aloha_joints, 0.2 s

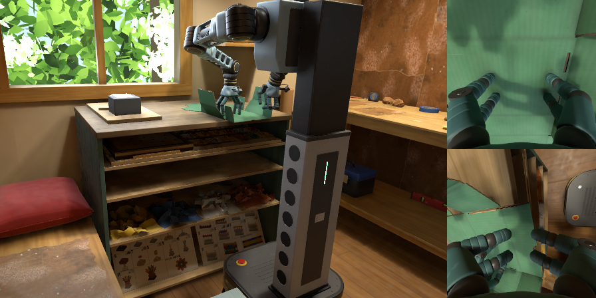R joints 69 44 -107 137 33 -83 -71, 340 -103 903, 40 3 -92, -91 14 -39, 24, tips 19 -20 109, 19 20 109, -19 20 109, -19 -21 109. L joints 80 11 -107 76 84 -69 -19, 472 12 867, 0 0 -100, -5 100 0, 79, tips 19 45 131, 19 -49 131, -19 -45 131, -19 46 131. Torso joints 766. Base. Camera -917 883 1180, 82 -50 -29, -51 -86 4
[1.388, 0.200, -1.863, 1.334, 1.463, -1.213, -0.337, 0.70, 0.019, 0.045, 0.131, 0.019, -0.049, 0.131, -0.019, -0.045, 0.131, -0.019, 0.046, 0.131, 1.204, 0.772, -1.862, 2.385, 0.570, -1.441, -1.240, 0.22, 0.019, -0.020, 0.109, 0.019, 0.020, 0.109, -0.019, 0.020, 0.109, -0.019, -0.021, 0.109, 0.766, 0.000, 0.000, 0.000]

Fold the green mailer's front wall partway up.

[1.367, 0.195, -1.870, 1.312, 1.459, -1.193, -0.351, 0.69, 0.019, 0.044, 0.132, 0.019, -0.048, 0.130, -0.019, -0.046, 0.131, -0.019, 0.043, 0.131, 1.176, 0.636, -1.996, 2.309, 0.363, -1.474, -1.281, 0.23, 0.019, -0.020, 0.109, 0.019, 0.020, 0.109, -0.019, 0.020, 0.109, -0.019, -0.020, 0.109, 0.766, 0.000, 0.000, 0.000]
